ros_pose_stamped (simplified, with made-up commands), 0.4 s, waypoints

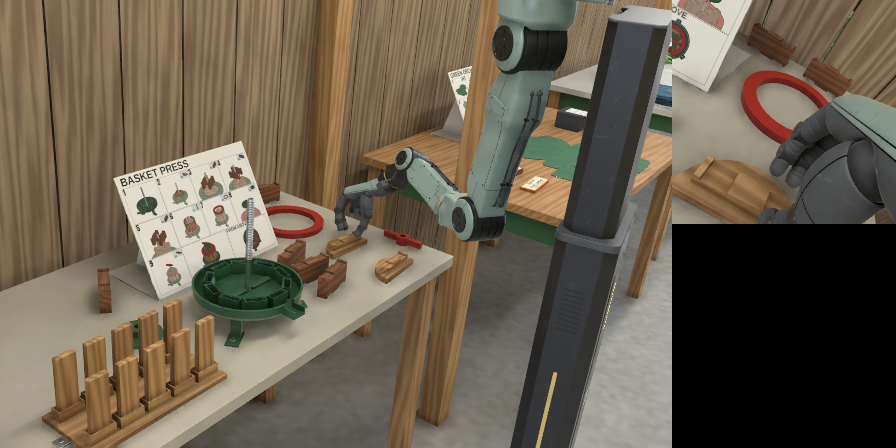R 530 -252 55, 9 15 -98, 97 -22 5, 32, tips 20 30 149, 31 82 150, 8 82 150, -13 48 79. Base. Camera -248 1508 930, 39 -83 -41, -89 -45 8
pose: {position: {x: 0.5299, y: -0.2518, z: 0.0550}, orientation: {x: -0.777, y: -0.623, z: -0.081, w: 0.032}}
gripper: {position: 0.0325}
thumb: {thumb_x: 0.0198, thumb_y: 0.0304, thumb_z: 0.1489}
index: {index_x: 0.0306, index_y: 0.0819, index_z: 0.1501}
middle: {middle_x: 0.0080, middle_y: 0.0820, middle_z: 0.1497}
ring: {ring_x: -0.0132, ring_y: 0.0485, ring_z: 0.0795}
base: {forward: 0.0000, left: 0.0000, turn_left: 0.000}

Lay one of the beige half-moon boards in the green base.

pose: {position: {x: 0.5296, y: -0.2526, z: 0.0347}, orientation: {x: -0.778, y: -0.623, z: -0.081, w: 0.031}}
gripper: {position: 0.0083}
thumb: {thumb_x: 0.0198, thumb_y: 0.0352, thumb_z: 0.1489}
index: {index_x: 0.0306, index_y: 0.0722, index_z: 0.1502}
middle: {middle_x: 0.0080, middle_y: 0.0737, middle_z: 0.1497}
ring: {ring_x: -0.0132, ring_y: 0.0485, ring_z: 0.0796}
